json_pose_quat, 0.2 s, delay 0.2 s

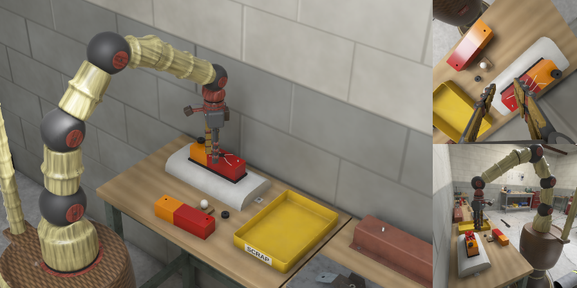R 583 -8 171, -1 0 -100, 55 83 -1, 45. Camera -635 -1319 1460, 56 60 -57, 73 -68 0
{"arm": {"position": [0.583, -0.008, 0.171], "rotation": [0.004, -0.288, -0.958, 0.003], "gripper": 0.045}}

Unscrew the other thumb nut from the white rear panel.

{"arm": {"position": [0.633, 0.098, 0.176], "rotation": [0.004, -0.549, -0.836, 0.002]}}
